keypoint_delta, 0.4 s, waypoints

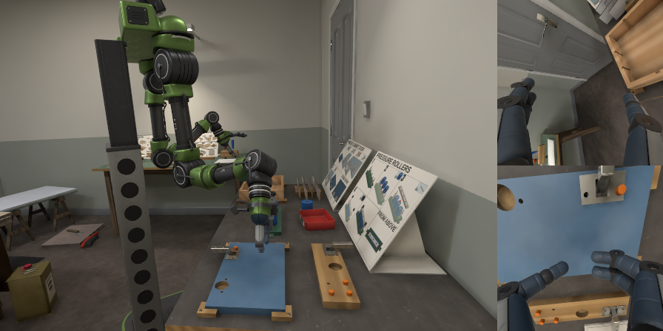R 18 378 700, 1 100 4, 12 -4 99, 29, tips 0 -24 129, 12 23 131, -12 23 131. L -59 198 1573, 76 51 40, -31 83 -47, 126, tips 0 75 145, 12 -74 147, -12 -74 147. Base. Camera 443, -1 20 98, 100 5 0

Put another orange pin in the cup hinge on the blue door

R625500380481498495518500493t500500500i500501500m500500500 L500500500 B500500500
